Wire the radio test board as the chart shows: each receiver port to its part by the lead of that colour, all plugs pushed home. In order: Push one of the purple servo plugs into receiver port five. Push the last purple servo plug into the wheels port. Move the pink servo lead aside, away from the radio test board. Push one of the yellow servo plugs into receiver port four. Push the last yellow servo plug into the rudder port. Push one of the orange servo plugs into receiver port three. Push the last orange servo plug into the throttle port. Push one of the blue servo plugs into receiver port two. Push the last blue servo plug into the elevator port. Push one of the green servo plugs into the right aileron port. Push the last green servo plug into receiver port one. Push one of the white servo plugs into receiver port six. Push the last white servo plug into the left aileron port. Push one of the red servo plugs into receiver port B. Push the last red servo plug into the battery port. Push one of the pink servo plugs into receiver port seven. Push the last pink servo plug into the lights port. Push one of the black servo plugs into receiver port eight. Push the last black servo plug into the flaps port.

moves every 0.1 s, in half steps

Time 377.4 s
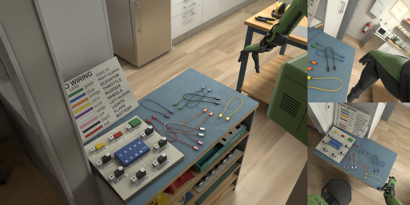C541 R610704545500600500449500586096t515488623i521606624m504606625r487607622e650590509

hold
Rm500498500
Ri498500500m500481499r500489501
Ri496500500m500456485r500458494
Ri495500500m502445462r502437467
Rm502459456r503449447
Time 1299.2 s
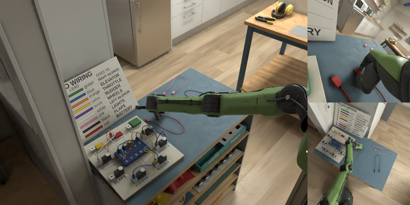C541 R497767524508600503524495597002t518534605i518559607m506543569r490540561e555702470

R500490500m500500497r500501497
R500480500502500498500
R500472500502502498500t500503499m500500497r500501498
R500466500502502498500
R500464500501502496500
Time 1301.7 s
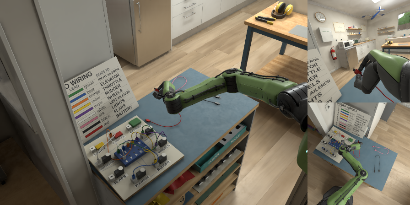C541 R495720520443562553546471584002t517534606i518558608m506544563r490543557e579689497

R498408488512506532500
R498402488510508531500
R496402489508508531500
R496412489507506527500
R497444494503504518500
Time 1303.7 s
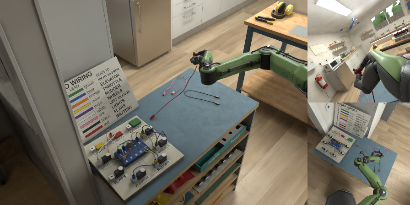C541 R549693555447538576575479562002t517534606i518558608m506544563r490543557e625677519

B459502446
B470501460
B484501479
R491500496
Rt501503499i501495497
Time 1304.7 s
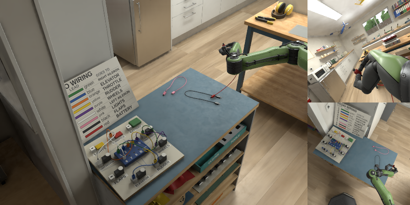C541 R582693569457537582582479553003t518534606i518558607m506544563r490543557e653677524

hold
hold
hold
hold
hold
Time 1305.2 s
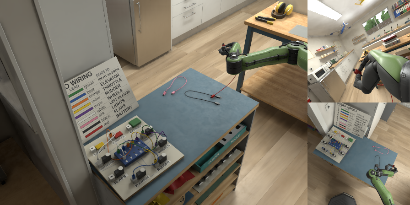C541 R582693569457537582582479553002t518534606i518558607m506544563r490543557e653677524

hold
R500494498502500502500
R498488498505498503500
R497480496507496505500
R495474495509496502500
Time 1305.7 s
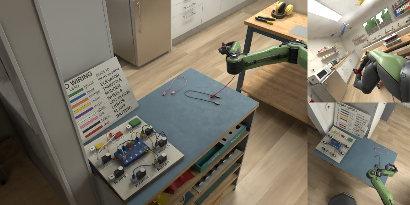C541 R581691569456535582582479553002t518534606i518558607m506544563r490543557e653675525

R493464495510496500500
R491458496508496500500
R489452494507496507500
R484446493505496513500
R482438493501496516500
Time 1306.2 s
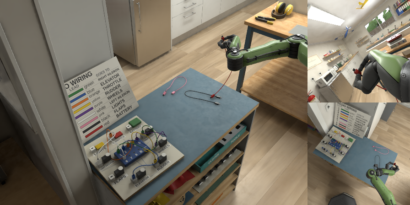C541 R578679568451526583581479554003t518534606i518558607m506544563r490543557e652668526

R482432491499496516500
R480426483499492516500
R481424475501488514500
R478430459500484512500
R475442446502478512500
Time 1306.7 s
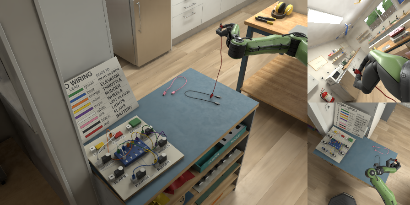C541 R573662564443521580580489560003t518534606i518558607m506544563r490543557e650666526

R474460438502474510500
R473476436502474508500
R474488440499474504500
R473494446501474504500
R475496454501476504500
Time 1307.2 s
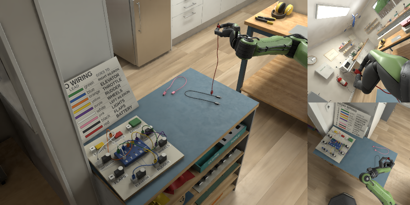C541 R565654547424516563563495577003t518534606i518558607m506544563r490543557e649668525

R478498459501480504500
R483498465500484502500
R486498470500486502500
R490498478500488502500
R491498485
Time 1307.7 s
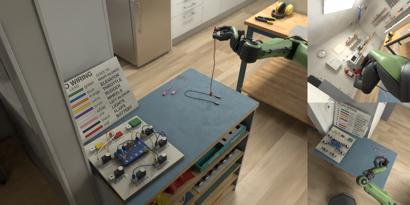C541 R561654538416514552552496585003t518534606i518558607m506544563r490543557e648670525

R495500493500496500500
R497500496
R500500498
hold
hold
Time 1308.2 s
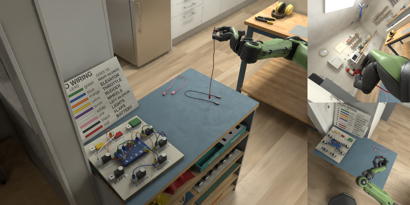C541 R560654537415514550550496586003t518534606i518558607m506544563r490543557e648671525

hold
hold
hold
hold
hold
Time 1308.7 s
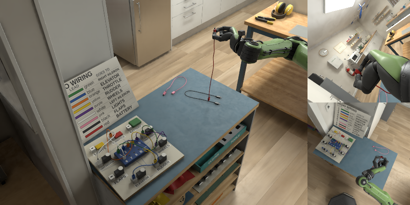C541 R560654537415514550550496586003t518534606i518558607m506544563r490543557e648671525

hold
hold
hold
hold
hold
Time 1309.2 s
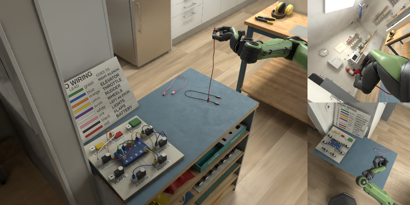C541 R560654537415514550550496586003t518534606i518558607m506544563r490543557e648671525

hold
hold
hold
hold
hold
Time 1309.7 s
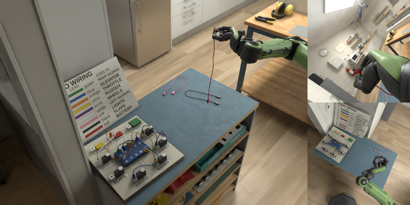C541 R560654537415514550550496586003t518534606i518558607m506544563r490543557e648671525

hold
R499526494499498494500
R497552484500496488500
R485560466500484488500
R474548448500472490500
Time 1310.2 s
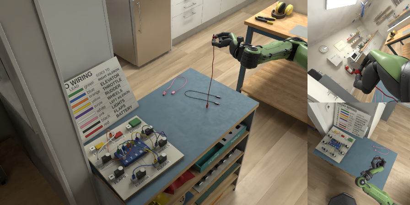C541 R559662534413519546546493589003t518534606i518558607m506544563r490543557e649672525

R467540435500464492500
R465532434502462491500
R465530437502464491500
R466530439504464489500
R466532441506464489500t499504498i501496498
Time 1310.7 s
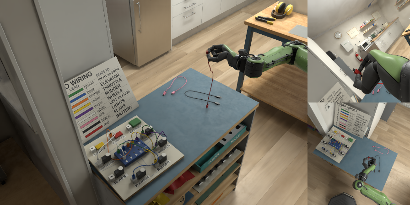C541 R550671517405526518516489598003t518534606i518558607m506544563r490543557e650677524

R466532441506464489500
R468534441508464488500
R469534443510466488500
R469538443512466489500
R468540441512466489500
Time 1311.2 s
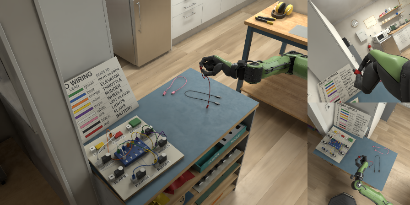C541 R542680502407535492484481597002t517534606i519558608m506544563r490543557e649689520

R468544441515468491500
R468550439515470491500
R468552441515472493500
R471552443517476493500
R471554445517480491500
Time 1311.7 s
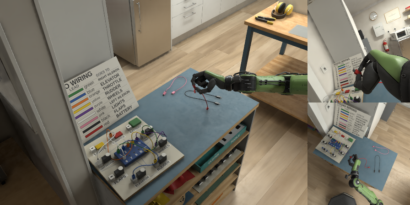C541 R534693486414545474459471586002t517534606i519558608m506544563r490543557e646711507

R471556445516484489500
R471560447518486486500
R474562448519488484500
R474566450521488480500
R474568450522488475500
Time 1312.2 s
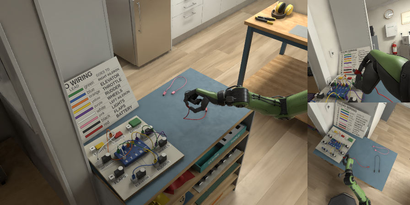C541 R527709473424560473444464575002t517534606i519558608m506544563r490543557e638728486

R476570452521488473500
R477568456521488471500
R480566461521486471500
R481562467521486471500
R484558470521484473500
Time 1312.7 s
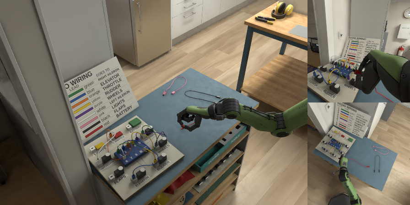C541 R522727462445581478428467561002t517534606i519558608m506544563r490543557e630734468

R487554474522484475500
R490550478522482475500
R490546482522482477500
R491542485522480479500
R493544487523478481500
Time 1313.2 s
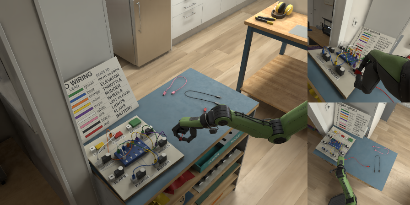C541 R519741457466593488413474542002t517534606i519558608m506544563r490543557e624734459

R495542493523478481500
R497542496523478481500
R500544500523478483500
R503544504523478483500
R503540506521480484500
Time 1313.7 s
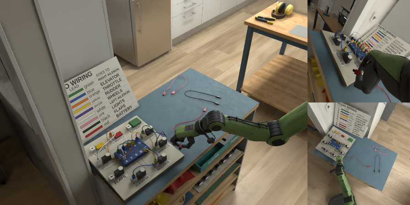C541 R519751457481598502404481522002t517534606i519558608m506544563r490543557e621733456

R503534506520482486500t501504499
R503522504513488491500
hold
hold
hold
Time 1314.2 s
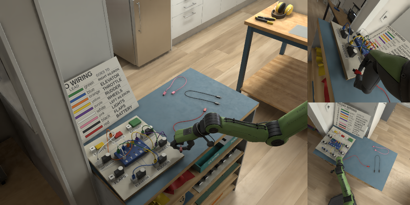C541 R520757459489599511401487509003t518534606i519558608m506544563r490543557e620732456

hold
R498510500498502502500
R498518502
R500522502496502503500
R500520502
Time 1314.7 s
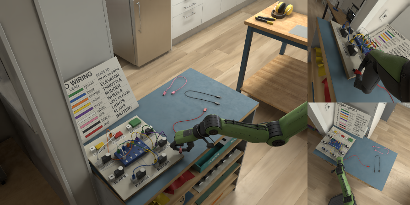C541 R520760459487599510402486511003t518534607i519558608m506544563r490543557e621733456

R500516500498500502500
R500512500
hold
R500502500
hold
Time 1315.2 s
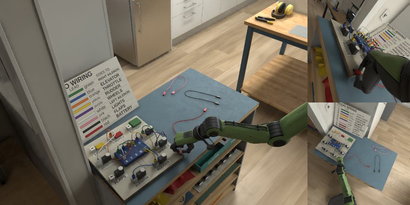C541 R520763459486599510402485511003t518534607i519558608m506544563r490543557e622733456

hold
Rt500502499i500498499
Rt501500500i500499500
Rt500498500i500502500
Rt500497501i500503500
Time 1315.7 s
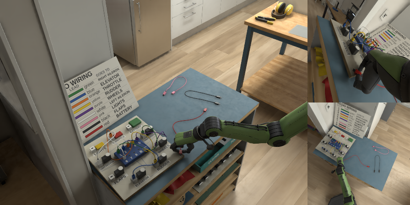C541 R520762459486599510402485511004t518532607i519559608m506544563r490543557e622733456

Rt500496501i500504500
Rt500496500i500505500m500499503r500499502
Rt500498499i499504500m500500506r500499505
Rm500500506r500498506
R500496500m500500506r500499506
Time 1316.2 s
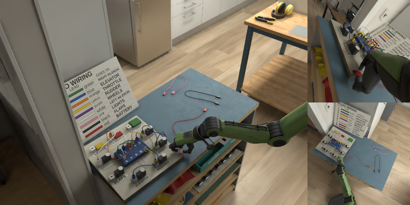C541 R520762459486599510402485511011t518529606i518565608m506544569r490541562e622733456

R500490500m500499505r500499504
R500480500r500500503
R500472502500502500500m500500502
R501464504
R501458506502502500500
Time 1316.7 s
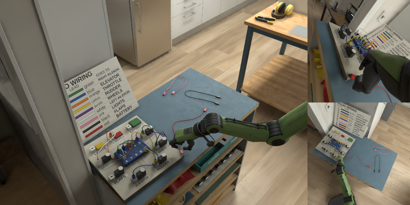C541 R520756459486599510402485512011t518529606i518565608m507543574r490540566e621733456

R501464506
R501480504
hold
hold
hold
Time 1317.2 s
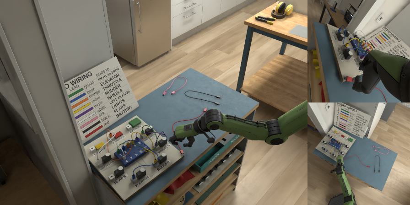C541 R520752460486598511402485512011t518529606i518565608m507543574r490540566e620732457

hold
hold
hold
Rt500498504i499504506
Rt500487514i497516515
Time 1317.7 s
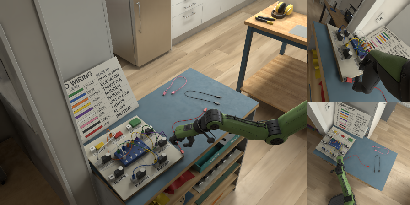C541 R520752460486598511402485512013t518527609i517568612m507543574r490540566e620732457

Rt500474518i498531516
Rt499466512i499534508
Rt500473503
Rt498485499i501510499
Rt498493499
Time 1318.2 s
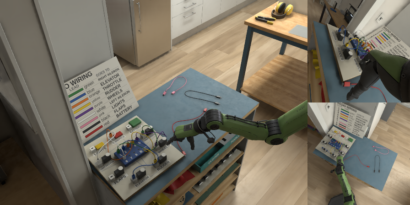C541 R520752460486598511402485512069t517490624i515605624m507543574r490540566e620732457

hold
hold
hold
hold
hold
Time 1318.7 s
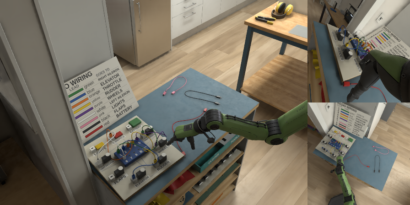C541 R520752460486598511402485512071t515488623i516604624m507543574r490540566e620732457

hold
hold
R514488509499504515500t499512501i499493501
R530474519496508529500t499517501i499488501
R543470524493508538500t500515501i500489500
R546472526491508538500t500512500i500494499
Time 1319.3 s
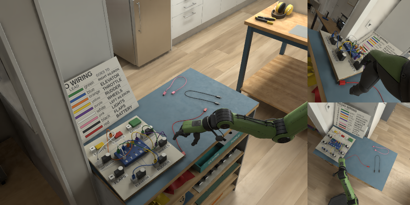C541 R526747464467594509407466517048t515504624i515591626m507543574r490540566e630735462

R548480529489504537500t500514500i500492499
R552488535489502537500t500513500i500488500
R557496540488496535500t500512500i500488500
R559500543486490531500t500509500i500488500
R559504542487482525500t500508500i500488500
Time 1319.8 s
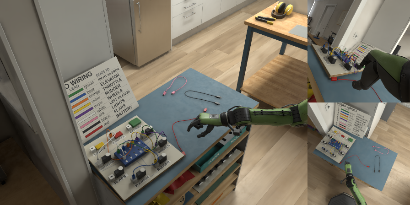C541 R539745473441581497420443520023t515522624i515575626m507543574r490540566e656734482

R555506540487476519500t500508500i500488500
R551508541486472511500t501500500i500497500
R549508541485470505500t501506499i501493499m500500498r500500498
R549508541485468499500t500504500i500496500m500500501r500500501
R549508541485466495500t500504499i500495499m499500500r500499500
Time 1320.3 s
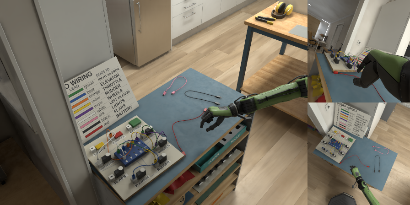C541 R551746481439575475421439508010t516528624i516564625m507543573r490540565e669712508

R549508541482468489500t499501500i499499500m500500501r500500501
R547506542479470486500t500502499i500497499
R547506542476474482500t500506499i501494499m500500498r500501498
R551506543474478481500t500499500i500499500m500500501r500500501
R553508545472482481500t500503500i500497500m500500499r500500499
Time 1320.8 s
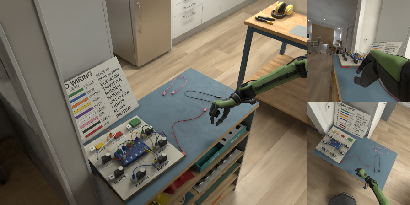C541 R564748491458574447413450498003t515533623i516559624m506543573r490541565e668692520

R558508546470486481500t500497501i499505501m500500501r500500501
R561510549468490482500
R567510552466492484500r500500501
R574512557467496486500
R581514560467498490500
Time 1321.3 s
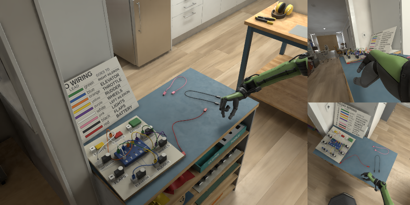C541 R583751505474558423407464504008t515530624i515564625m506543574r490541566e669689521

R583514559471500496500
R577512552478500502500
R549506531488500502500
hold
hold
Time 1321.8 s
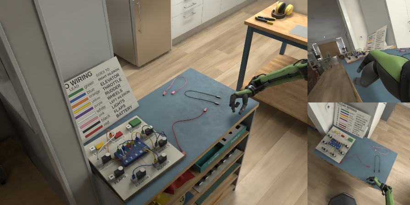C541 R596752514474548416407465509009t515530624i515564625m506543574r490541566e672695518

hold
hold
hold
B503500504
B514500516
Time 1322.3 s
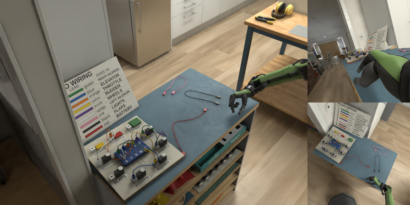C541 R594752513475548416407465508009t515530624i515564625m506543574r490540566e671694518

B528501532
R489502496 B543501542
B553501549
R495500495 B558502557
R499498496 B558502561
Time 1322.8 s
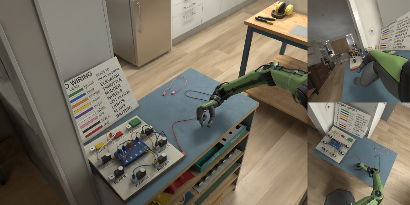C541 R548752488493548412407465489009t515530624i515564625m506543574r490541566e628694511

B554501557
B545500548
B532500536
R507498503 B517499520
hold
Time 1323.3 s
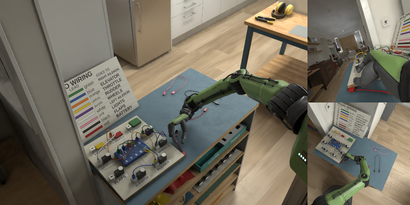C541 R519752467505548412409465476009t515530624i515564625m506543574r490541566e591694499

R509498506
hold
hold
hold
hold
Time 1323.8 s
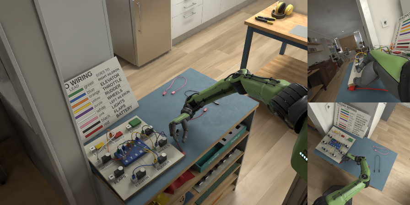C541 R520752468504548412409465477009t515530624i515564625m506543574r490541566e591694499

hold
hold
hold
B500500500
R500494500
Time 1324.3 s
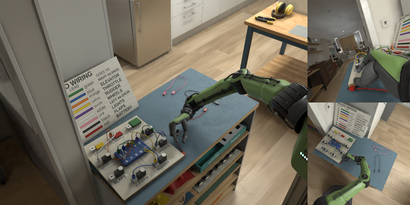C541 R520752468504548412409465476009t515530624i515564625m506543574r490541566e591694499

R500480500e500480500
R500462500e500464500
R502452498e498454500
R502450498e500452500
R502458498e502456500
